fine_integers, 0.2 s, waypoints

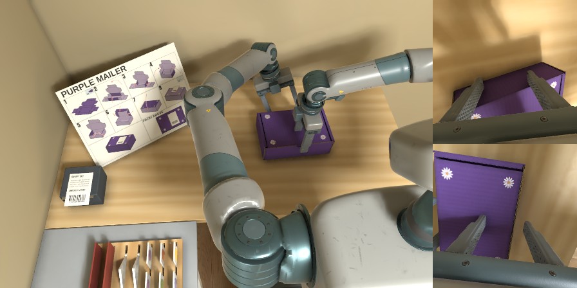R 555 -8 86, 1 0 -100, -100 -1 -1, 77. L 706 18 58, -17 -34 -92, 1 -94 34, 90. Base. Camera -111 297 1081, 56 -2 -83, -8 -100 -3
55457,-842,8641,-22301,21983,-140,7705,70625,1824,5829,27802,-213,-2381,8952,0,0,0

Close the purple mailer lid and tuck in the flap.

55384,-827,9443,-22371,22035,-27,7697,71095,2301,7702,27799,-213,-2391,8952,-7,3,-2
